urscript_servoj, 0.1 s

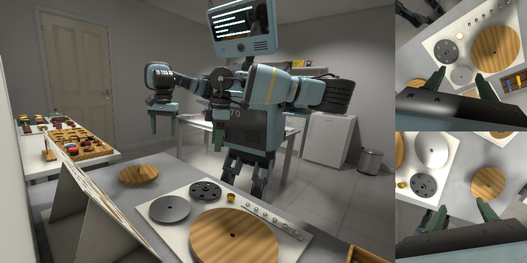R joints 126 31 -106 94 -75 84 33, 506 -152 1038, -3 -1 -100, 45 -89 0, 70. L joints 113 26 -86 93 94 -94 17, 499 95 1046, 0 -2 -100, 78 63 -1, 70. Torso joints 463. Base. Camera 1015 397 1237, -78 -58 -25, -60 80 5
servoj([2.2042, 0.5421, -1.8493, 1.6380, -1.3084, 1.4604, 0.5704]) # right
rq_move(93) # right
servoj([1.9667, 0.4542, -1.4923, 1.6304, 1.6350, -1.6477, 0.2882]) # left
rq_move(93) # left
set_torso([0.463])
set_base([0.000, 0.000, 0.0000])

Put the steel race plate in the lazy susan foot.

servoj([2.1545, 0.4665, -1.8829, 1.5193, -1.3208, 1.4020, 0.9763]) # right
servoj([1.9125, 0.4132, -1.5134, 1.5238, 1.5755, -1.6026, 0.0602]) # left
set_base([0.000, 0.000, 0.0001])
